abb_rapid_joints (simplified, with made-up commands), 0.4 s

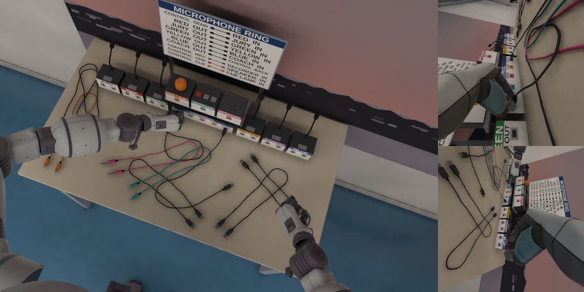R joints 74 93 -88 127 24 -21 1, 559 -441 213, 62 -34 -70, 49 87 1, 11, tips 21 36 153, 23 80 155, 9 54 93. L joints 69 43 -89 87 -11 -7 28, 801 106 46, 76 -3 -65, -15 97 -22, 0, tips 18 -42 153, 26 -71 154, 9 -56 79. Torso joints 547. Base. Camera 218 -181 1477, 34 5 -94, 34 -94 7
T_ROB_R: MoveAbsJ [73.5,92.8,-88.2,126.9,23.7,-21.0,1.3], v10, fine, tool0;
T_ROB_R: g_MoveTo 11.0;
T_ROB_R: Set_thumb [20.9,35.9,152.9];
T_ROB_R: Set_index [23.3,80.4,154.9];
T_ROB_R: Set_middle [8.8,54.1,92.6];
T_ROB_L: MoveAbsJ [68.9,42.9,-88.6,87.0,-10.8,-7.0,27.5], v10, fine, tool0;
T_ROB_L: g_MoveTo 0.5;
T_ROB_L: Set_thumb [18.4,-42.4,152.7];
T_ROB_L: Set_index [26.2,-70.7,154.4];
T_ROB_L: Set_middle [8.5,-55.9,78.7];
Set_torso [547.1];
Set_base [0.0,0.0,0.0];

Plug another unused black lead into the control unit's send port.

T_ROB_R: MoveAbsJ [73.5,92.8,-88.3,126.9,23.6,-21.0,1.3], v10, fine, tool0;
T_ROB_R: Set_thumb [20.4,35.6,152.9];
T_ROB_R: Set_index [23.3,80.1,154.8];
T_ROB_R: Set_middle [8.8,54.1,92.7];
T_ROB_L: MoveAbsJ [68.3,43.3,-88.1,87.9,-11.1,-7.5,27.2], v10, fine, tool0;
T_ROB_L: g_MoveTo 0.0;
T_ROB_L: Set_thumb [24.0,-65.3,145.7];
T_ROB_L: Set_index [28.3,-49.8,146.4];
T_ROB_L: Set_middle [8.5,-56.0,78.6];
